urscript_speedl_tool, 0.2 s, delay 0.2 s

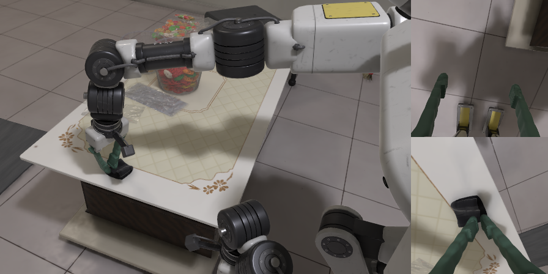R -218 680 683, -12 98 14, -64 4 -77, 6. L 103 767 387, 0 100 0, 37 0 93, 124. Camera 1097, 4 64 77, 100 -7 0

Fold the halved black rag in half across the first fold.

speedl(in_tool([0.015, -0.068, -0.001, 0.00, 0.00, 0.00]), a=5) # right
rq_move(214) # right
speedl(in_tool([0.000, 0.000, 0.000, 0.00, 0.00, 0.00]), a=5) # left
rq_move(0) # left
